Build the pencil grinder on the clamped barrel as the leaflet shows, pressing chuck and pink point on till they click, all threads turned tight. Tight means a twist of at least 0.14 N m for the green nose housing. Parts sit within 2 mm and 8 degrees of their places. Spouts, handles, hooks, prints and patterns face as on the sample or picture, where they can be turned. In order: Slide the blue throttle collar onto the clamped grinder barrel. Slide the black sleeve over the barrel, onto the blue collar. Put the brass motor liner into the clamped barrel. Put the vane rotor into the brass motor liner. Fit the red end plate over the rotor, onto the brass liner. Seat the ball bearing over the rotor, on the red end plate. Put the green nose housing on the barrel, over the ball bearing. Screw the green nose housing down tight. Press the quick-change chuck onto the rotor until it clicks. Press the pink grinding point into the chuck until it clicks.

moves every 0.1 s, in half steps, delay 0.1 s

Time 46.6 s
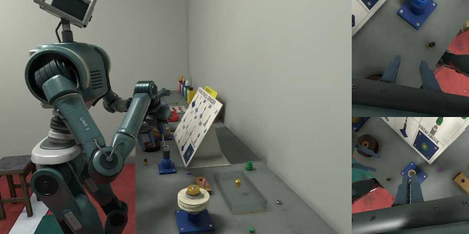C516 R487591502522588543589500455005e451583422 L467619534528586458417500445041e411585618

R508508513
R502508505e495508507
R501510503
R500514500
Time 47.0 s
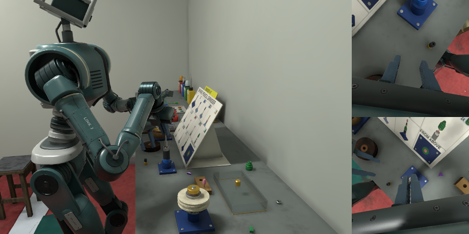C516 R488592505521588542589500455005e451584424 L467619534528586458417500445041e411585618

R500514500
R500514500
R500514500
R500514500
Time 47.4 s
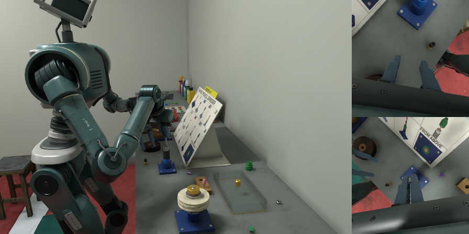C516 R488596505521588542589500455005e450585423 L467619534528586458417500445041e411585618

R500514500
hold
hold
R500500500
